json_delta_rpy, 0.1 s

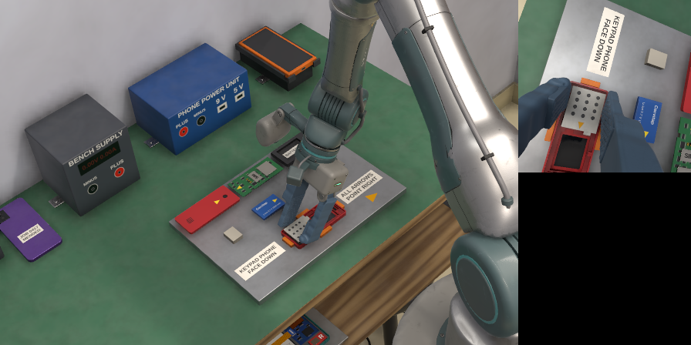R 492 -120 39, 16 39 -91, 98 -16 10, 39. Camera -180 618 1173, 50 -50 -71, -77 -64 -9

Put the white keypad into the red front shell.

{"arm": {"grip": 0.47}}
